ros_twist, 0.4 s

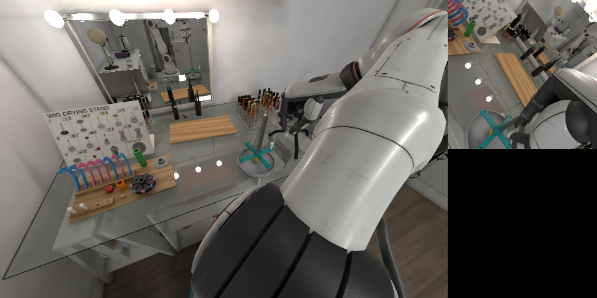R 329 -218 337, 12 -6 -99, 89 44 8, 0, tips 21 51 176, 23 79 178, 9 63 90, -14 60 80, -31 60 73. Base. Camera 17 128 632, 68 -25 -69, -34 -94 0

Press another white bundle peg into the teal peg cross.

twist: {linear: {x: 0.078, y: -0.022, z: -0.280}, angular: {x: 0.00, y: -0.02, z: 0.03}}
gripper: {position: 0.000}
thumb: {thumb_x: 0.000, thumb_y: 0.000, thumb_z: 0.000}
index: {index_x: 0.000, index_y: 0.000, index_z: 0.000}
middle: {middle_x: 0.000, middle_y: 0.000, middle_z: 0.000}
ring: {ring_x: 0.000, ring_y: 0.000, ring_z: 0.000}
little: {little_x: 0.000, little_y: 0.000, little_z: 0.000}
cmd_vel: {linear: {x: 0.000, y: 0.000}, angular: {z: 0.000}}
